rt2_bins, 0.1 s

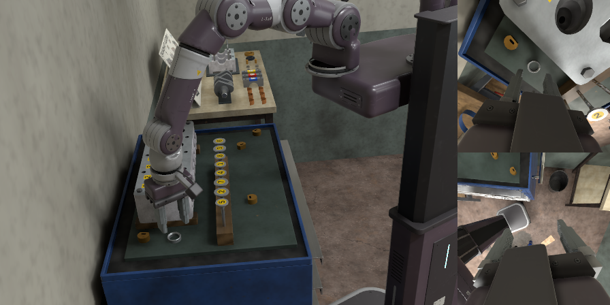R 393 13 282, 5 26 -97, 98 -20 0, 94. L 23 668 70, 8 1 -100, 7 -100 0, 45. Base. Camera -854 950 736, 78 -39 -48, -48 -87 -8

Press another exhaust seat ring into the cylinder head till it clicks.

0 128 128 128 128 128 128 0 129 128 123 128 127 126 134 128 128 128
